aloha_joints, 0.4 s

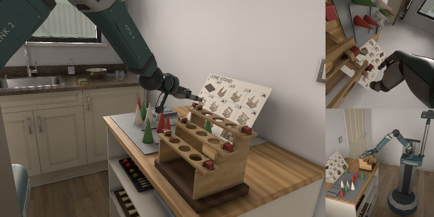R joints 63 33 105 -29 -81, 347 -634 254, -20 -92 -34, 98 -18 -8, 28, tips 15 17 124, 16 77 126, 6 43 74. Torso joints 722. Base. Camera -355 -182 473, 87 -40 -31, -40 -91 4
[1.100, 0.577, 1.835, -0.513, -1.420, 0.30, 0.015, 0.017, 0.124, 0.016, 0.077, 0.126, 0.006, 0.043, 0.074, 0.722, 0.000, 0.000, 0.000]

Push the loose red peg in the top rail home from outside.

[1.102, 0.618, 1.841, -0.582, -1.390, 0.30, 0.015, 0.017, 0.124, 0.016, 0.077, 0.126, 0.006, 0.043, 0.074, 0.722, 0.000, 0.000, 0.000]
